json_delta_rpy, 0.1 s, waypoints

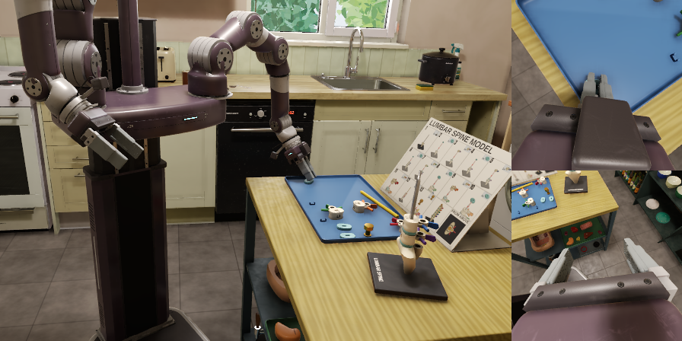R 297 -164 303, 58 53 -62, 74 -65 13, 94. L 108 592 31, 58 22 -79, 35 -94 -1, 10. Base. Camera 1156 -496 627, -73 58 -36, 61 79 4

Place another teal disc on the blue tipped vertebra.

{"right": {"position": {"x": 0.4, "y": 0.4, "z": -0.1}, "rotation": {"roll": 0.1, "pitch": 0.0, "yaw": 0.0}}, "left": {"position": {"x": 10.7, "y": -4.7, "z": -0.9}, "rotation": {"roll": -0.1, "pitch": 0.1, "yaw": 0.2}, "grip": 0.10}, "base": {"forward": -0.1, "left": 0.1, "turn_left": 0.0}}
